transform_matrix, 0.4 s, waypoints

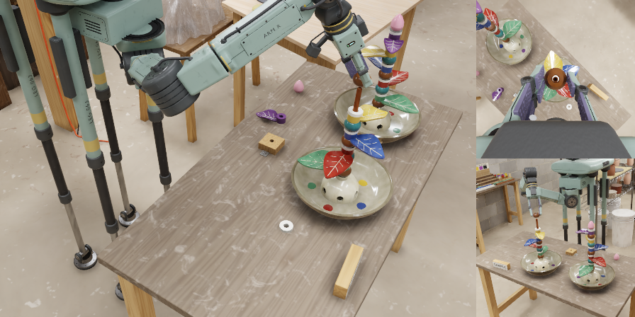R 793 115 391, 35 35 -87, 70 -71 0, 40. Base. Camera 1083 -851 998, -40 63 -67, 84 55 0
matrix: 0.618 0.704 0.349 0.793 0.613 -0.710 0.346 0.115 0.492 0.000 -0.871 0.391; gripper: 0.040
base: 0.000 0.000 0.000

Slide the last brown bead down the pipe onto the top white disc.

matrix: 0.618 0.704 0.348 0.793 0.614 -0.710 0.346 0.115 0.491 0.000 -0.871 0.367; gripper: 0.035
